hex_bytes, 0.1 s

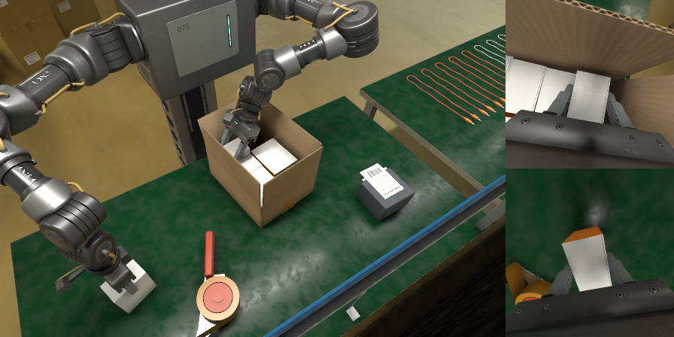R -329 778 253, 0 100 0, -76 0 65, 59. L -82 740 635, -39 87 -30, -62 -1 79, 59. Base. Camera 875, -1 79 61, 100 2 0

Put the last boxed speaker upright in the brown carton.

7DE7FD7AA8008008007C87E882C8278008008007C1800800800
